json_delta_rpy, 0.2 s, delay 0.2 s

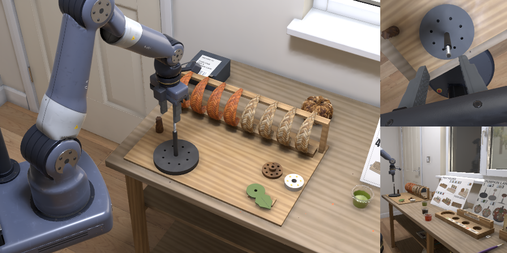R 425 148 932, 0 0 -100, 33 -94 -1, 44. Base. Camera -55 -1100 2115, 29 67 -68, 91 -41 -2

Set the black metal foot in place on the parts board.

{"arm": {"position": {"x": 0.3, "y": 0.1, "z": -0.4}}}
